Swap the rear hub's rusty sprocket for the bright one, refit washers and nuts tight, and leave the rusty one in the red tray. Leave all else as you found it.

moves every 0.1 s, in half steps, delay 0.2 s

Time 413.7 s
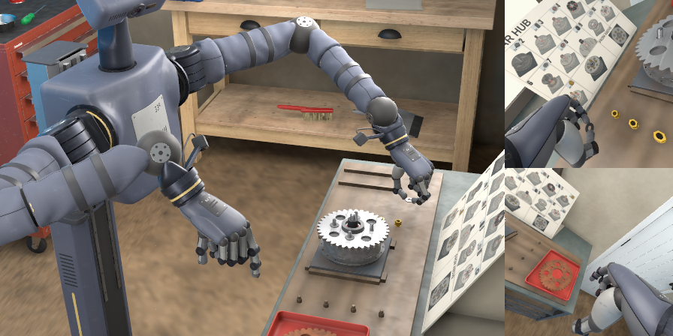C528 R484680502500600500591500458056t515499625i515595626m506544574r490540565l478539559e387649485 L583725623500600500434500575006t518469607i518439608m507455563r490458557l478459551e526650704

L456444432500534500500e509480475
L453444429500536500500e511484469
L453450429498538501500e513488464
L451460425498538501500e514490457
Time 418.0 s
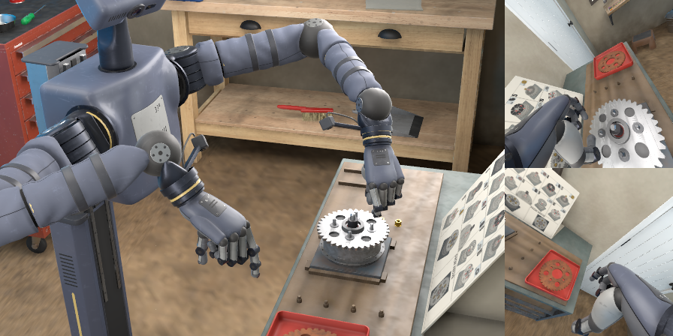C528 R484680502500600500591499458056t515499625i515595626m506544574r490540565l478539559e387650485 L556703581500600500493500600018t517476606i517430608m507456573r490460563l478461558e533644680

Lr500500502
Lr500500502
hold
hold
hold
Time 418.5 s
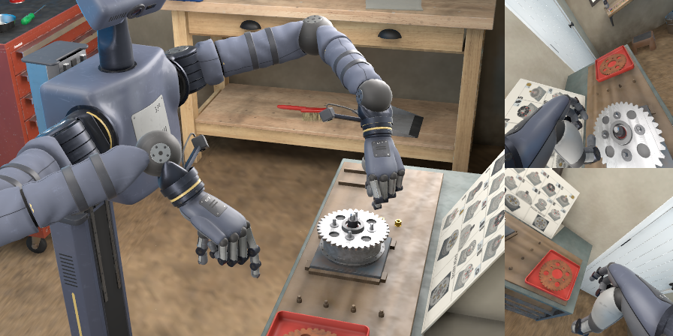C528 R484680502500600500591500458056t515499625i515595626m506544574r490540565l478539559e387650485 L556702581500600500494500600018t517476606i517430608m507456574r490460566l478461560e533643680

L501502502
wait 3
Lt500500501i499499502
Lt501505508i498492510
Lt501518516i498479516
Lt500530515i499471513
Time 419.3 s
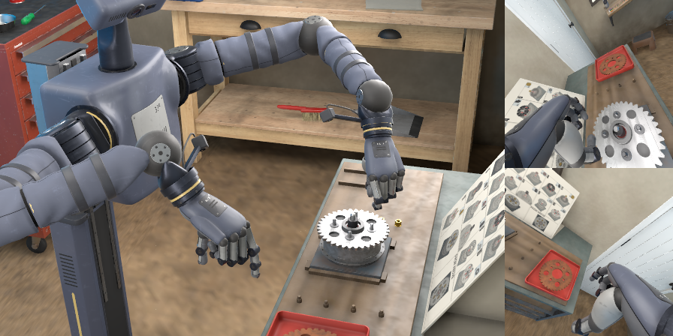C528 R484680502500600500591500458056t515499625i515595626m506544574r490540565l478539559e387650485 L556702581500600500494500600023t517479611i515425615m507456574r490460566l478461560e533643680

Lt500529509i500477506
Lt499519501i501486500
Lt498508499
Li500497499
